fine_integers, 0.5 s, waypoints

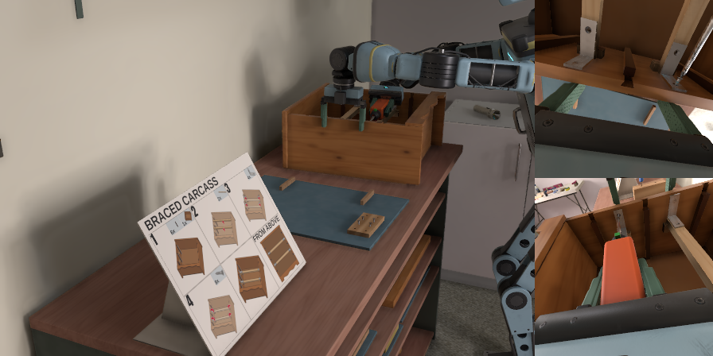R 539 -19 173, 18 90 -39, 98 -20 0, 42. L 642 159 176, 1 1 -100, -98 20 -1, 110. Base. Camera 451 2079 750, 21 -91 -36, -98 -21 -2
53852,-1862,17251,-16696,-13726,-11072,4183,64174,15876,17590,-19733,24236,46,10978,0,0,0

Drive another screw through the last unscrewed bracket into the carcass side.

54135,-1826,17444,-16752,-13611,-11194,3192,64160,15863,17591,-19742,24232,40,10983,2,18,1
